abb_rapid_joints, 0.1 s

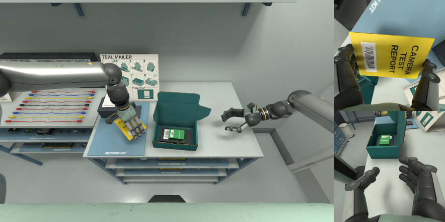R joints 53 63 -68 73 -66 50 98, 503 -306 978, 1 88 -47, 100 -1 0, 44, tips 0 -32 145, 23 30 146, 0 30 146, -23 30 147. L joints 95 37 -112 103 -71 1 18, 503 188 961, -2 -1 -100, 74 67 -2, 126, tips 0 83 140, 23 -80 143, 0 -80 143, -23 -79 143. Torso joints 838. Base. Head 0 52. Camera 130 -2 1557, 61 0 -79, 0 -100 0
T_ROB_R: MoveAbsJ [52.6,63.4,-68.5,72.7,-66.1,50.4,97.7], vmax, fine, tool0;
T_ROB_R: g_MoveTo 43.6;
T_ROB_R: Set_thumb [0.0,-31.5,145.2];
T_ROB_R: Set_index [23.0,29.5,146.3];
T_ROB_R: Set_middle [0.0,29.7,146.5];
T_ROB_R: Set_ring [-23.0,29.8,146.6];
T_ROB_L: MoveAbsJ [94.7,36.5,-111.6,102.6,-70.8,0.9,17.6], vmax, fine, tool0;
T_ROB_L: g_MoveTo 126.1;
T_ROB_L: Set_thumb [0.0,83.2,140.2];
T_ROB_L: Set_index [23.0,-79.7,143.0];
T_ROB_L: Set_middle [0.0,-79.8,143.3];
T_ROB_L: Set_ring [-23.0,-79.3,143.1];
Set_torso [837.7];
Set_base [0.0,0.0,0.0];
Set_head [0.0,52.0];

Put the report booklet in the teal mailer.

T_ROB_R: MoveAbsJ [53.0,63.4,-69.5,72.6,-65.3,50.7,97.9], vmax, fine, tool0;
T_ROB_R: g_MoveTo 44.2;
T_ROB_R: Set_thumb [0.0,-32.0,145.3];
T_ROB_R: Set_index [23.0,30.5,146.7];
T_ROB_R: Set_middle [0.0,30.0,146.5];
T_ROB_R: Set_ring [-23.0,30.1,146.7];
T_ROB_L: MoveAbsJ [93.3,37.5,-110.0,107.2,-71.7,-1.6,29.8], vmax, fine, tool0;
T_ROB_L: Set_thumb [0.0,66.7,146.9];
T_ROB_L: Set_index [23.0,-70.8,146.5];
T_ROB_L: Set_middle [0.0,-71.7,146.6];
T_ROB_L: Set_ring [-23.0,-70.3,146.5];
Set_torso [840.8];
Set_base [0.1,0.1,0.0];
